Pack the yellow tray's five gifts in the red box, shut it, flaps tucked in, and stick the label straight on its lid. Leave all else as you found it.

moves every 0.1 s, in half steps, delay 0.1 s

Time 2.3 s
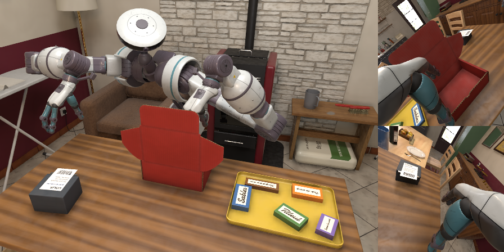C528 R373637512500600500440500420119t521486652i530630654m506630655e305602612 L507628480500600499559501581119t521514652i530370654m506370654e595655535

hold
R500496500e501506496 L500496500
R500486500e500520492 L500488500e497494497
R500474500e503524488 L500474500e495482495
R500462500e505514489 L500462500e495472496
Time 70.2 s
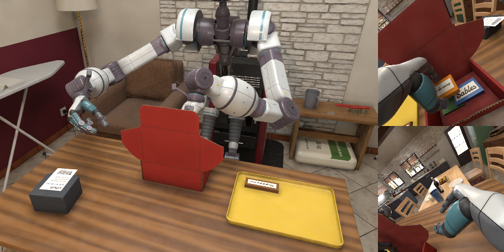C528 R419623476579542455450500413019t521530654i523586655m509554593e394625637 L493641472501600501530499595030t522471653i522398655m509444578e597636529

L445498520e454498500
L476498510
hold
hold
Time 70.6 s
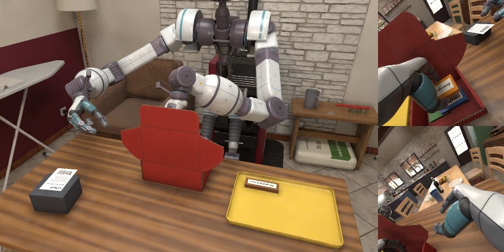C528 R419623476579542455450500413019t521530654i523586655m509554593e394625637 L483641476501600500530500595030t522471653i522398655m509444578e591636529

hold
L501512504
L501528508
L501550508
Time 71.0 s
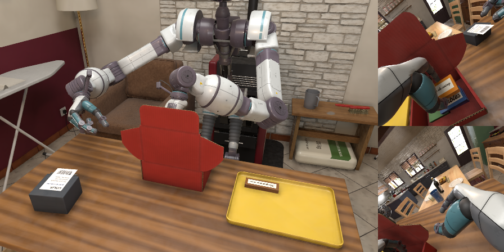C528 R419623476579542455450500413019t521530654i523586655m509554593e394625637 L483642476500600500530500595030t522471653i522398655m509444578e592637530

L500562506
L501558502
L501546502
L500528500
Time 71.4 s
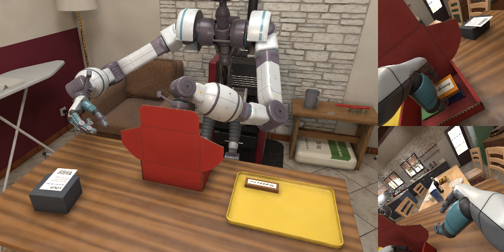C528 R419623476579542455450500413019t521530654i523586655m509554593e394625637 L483653477501600500530500595030t522471653i522398655m509444578e593643534

L500520500
hold
L500504500
hold
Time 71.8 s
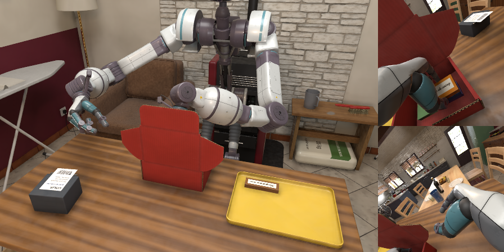C528 R419623476579542455450500413019t521530654i523586655m509554593e394625637 L483657477500600500530500595030t522471653i522398655m509444578e594644534

hold
L500498500t500494499i501506500
L500496500t499500500i500501500
Lt500501500i500499500e503494497
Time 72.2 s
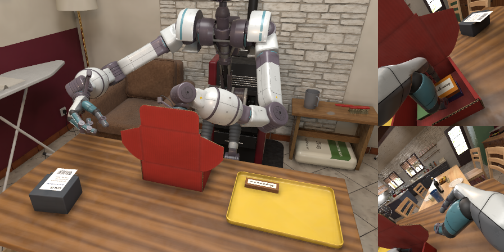C528 R419623476579542455450500413019t521530654i523586655m509554593e394625637 L483657477500600500530500595030t522471653i522397655m509444578e594644535

L500492500
L499476498t501500500i500499500
L501456497t500501500i500499500
L503432495t500505500i500495500m500500501
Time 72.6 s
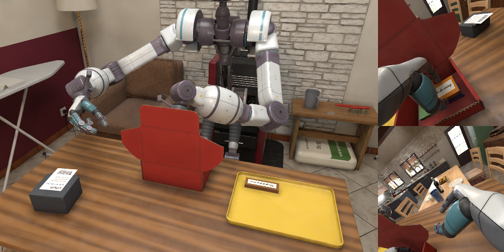C528 R419623476579542455450500413019t521530654i523586655m509554593e394625637 L483652476500600500530500595033t522473653i522396655m509444578e593642533

L513420489t500511500m500501506
L544434480t500512501i500497500m500501507e527472479
L581466472t500509501i500501500m500500507e565486487
L607492466500498500500t500505500m500500507e590498498
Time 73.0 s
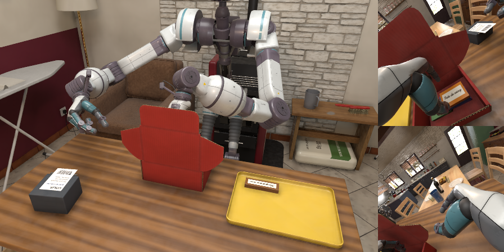C528 R418624476579542455450500413019t521530654i523586655m509554593e394625637 L491640473500600500530500595047t522485654i522392655m509445585e598637529

L613498466i500503500m500500507e594502506
L612502464m500501505e595502509
L611504467i500503500e595500514
L612504464m500500501e593498516
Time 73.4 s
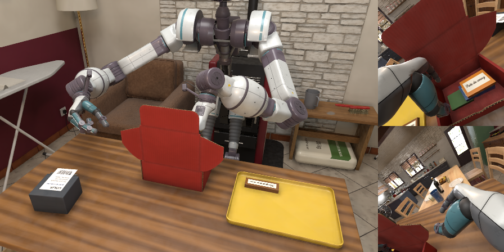C528 R419623476579542455450500413019t521530654i523586655m509554593e394625637 L511640467500600499529501596047t522487653i522395655m509446592e612637530

L612502464e592494519
L613508466e591494521
L611508466
L611516466
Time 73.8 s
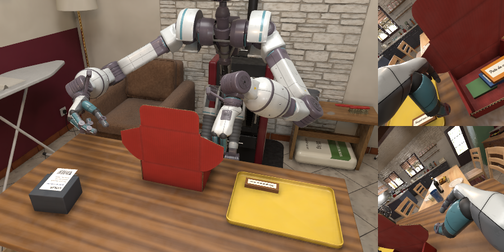C528 R419623476579542455450500413019t521530654i523586655m509554593e394625637 L533641460500600499529501596046t522487653i522396655m509445593e631636534

L609524467
L607534468501500502500
L604542471
L595550474
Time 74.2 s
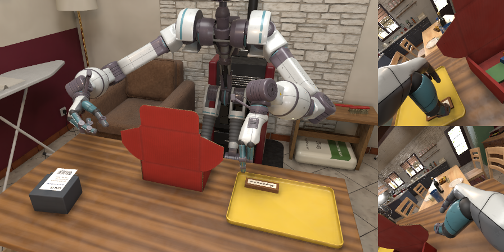C528 R419623476579542455450500413019t521530654i523586655m509554593e394625637 L557647453499600500530500595046t522487653i522396655m509445593e651636543

L579550479
L546550487
L517542495e518504515
L500526500
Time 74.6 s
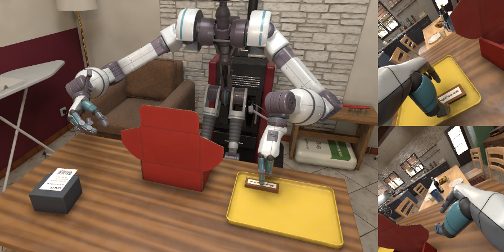C528 R419623476579542455450500413019t521530654i523586655m509554593e394625637 L568657450499600500530500595046t522487653i522396655m509445593e659637549

hold
hold
hold
L500504500t500496500i500502500
L500508500502502499500t500495500i500506500
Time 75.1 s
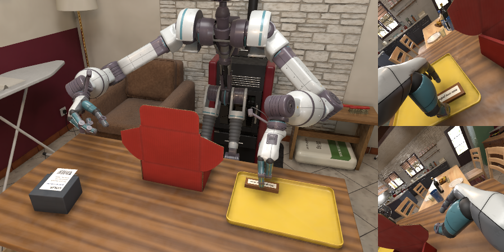C528 R419623476579542455450500413019t521530654i523586655m509554593e394625637 L568658450499600500530501596045t522487653i522397655m509445593e659636549

L501512502t500495500i500504500
L503512501t500496500i500504500
L503514501499500498500t500496500i500505500
L502512499t500498500i500503500
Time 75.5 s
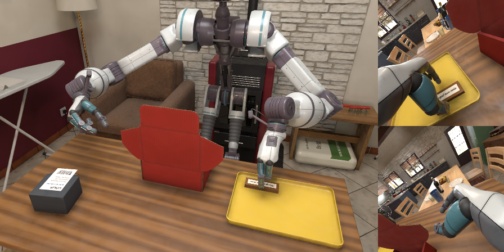C528 R419623476579542455450500413019t521530654i523586655m509554593e394625637 L569660451500600500530500595037t522481653i522403655m509445593e659637549

L500512500t500501500
L500512500t500501500i500502500
L498514501t500495500i500507499m500500499
L500512500t500498500i500501500m500500501
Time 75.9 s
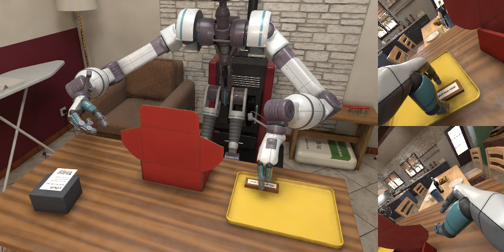C528 R419623476579542455450500413019t521530654i523586655m509554593e394625637 L569663451500600500530500595034t522480653i522407655m509445592e659638550

L500512500m500500501
L500512500
L498514501
L500512500
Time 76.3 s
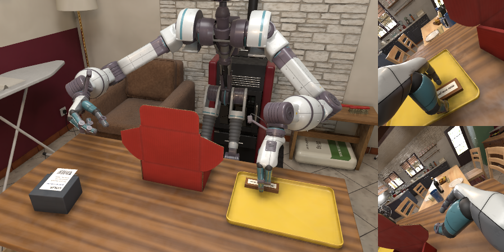C528 R419623476579542455450500413019t521530654i523586655m509554593e394625637 L569665451500600500530500595033t522479653i522406655m509445593e659638550

L500508500
hold
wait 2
Lt500498500i500504500
Lt500495500i501506500
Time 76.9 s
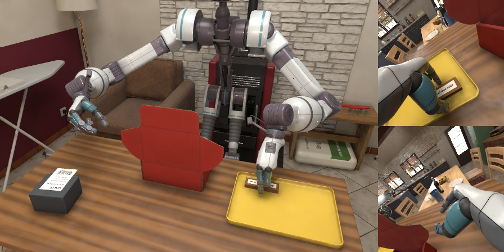C528 R419623476579542455450500413019t521530654i523586655m509554593e394625637 L569666451500600500530500595033t522479653i522406655m509445593e659639551

Li501506500
Lt500496500i501506500
Lt499496500i500506500
Li500506500
